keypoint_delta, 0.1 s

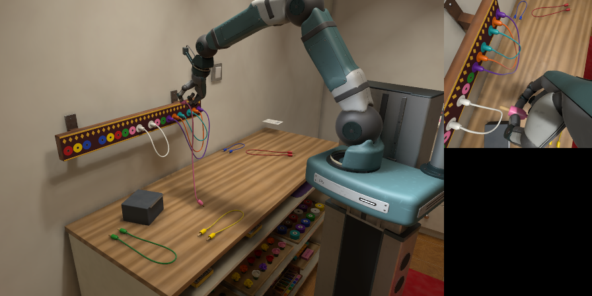R -149 296 1187, -73 67 -14, 51 67 54, 3, tips 18 33 106, 19 58 108, 7 45 63. Base. Camera 1506, 0 37 93, 100 0 0

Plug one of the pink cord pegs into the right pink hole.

R457530534502501503497495498t501510495i501489495m500500501
